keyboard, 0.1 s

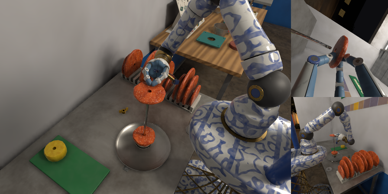R 51 424 485, -27 -11 -96, 3 -99 11, 5, tips 0 -18 146, 5 4 146, -6 4 146. Base. Camera 767, 5 71 70, 100 -7 0

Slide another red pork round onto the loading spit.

> a1 f2 z8
